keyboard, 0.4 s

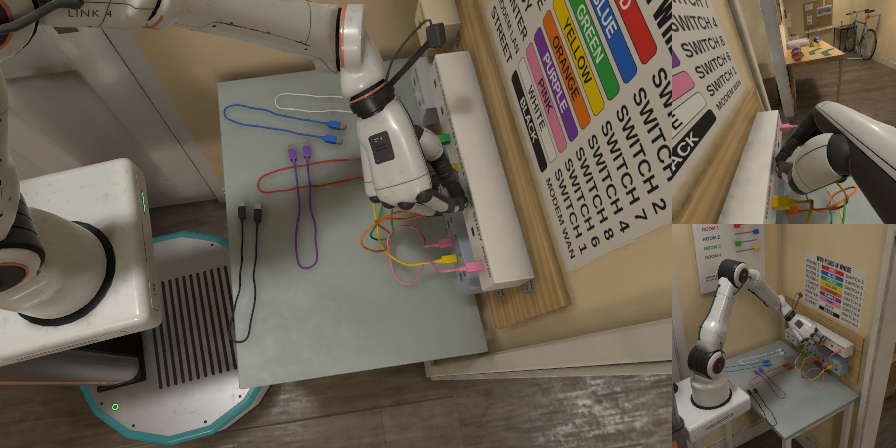R 181 669 276, 70 71 -7, -11 1 -99, 0, tips 18 62 173, 24 75 177, 9 64 89, -14 61 80, -32 59 72. Camera 920, -1 95 32, 100 1 0

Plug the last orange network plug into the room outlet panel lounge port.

> a3 r6 thumb 0 -17 5 index -3 18 5 middle 0 -1 10 ring 1 -4 9 little 1 -2 8
